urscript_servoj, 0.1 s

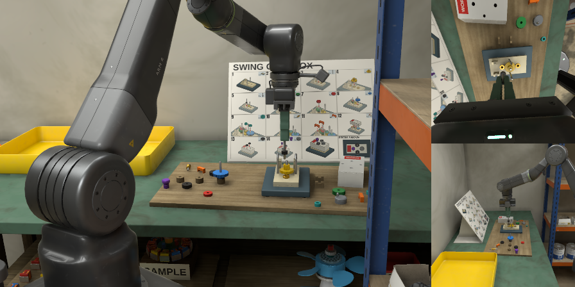R joints -8 46 65 -1 71 69, 649 13 132, -4 -2 -100, -87 -49 4, 4. Torso joints 440. Base. Camera -322 -582 467, 73 61 -30, 63 -77 -4
servoj([-0.1390, 0.8054, 1.1427, -0.0142, 1.2307, 1.2037])
rq_move(245)
set_torso([0.440])
set_base([0.000, 0.000, 0.0000])

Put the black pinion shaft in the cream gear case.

servoj([-0.1293, 0.8268, 1.1401, -0.0145, 1.2129, 1.1944])
rq_move(254)
set_base([0.000, 0.000, -0.0001])
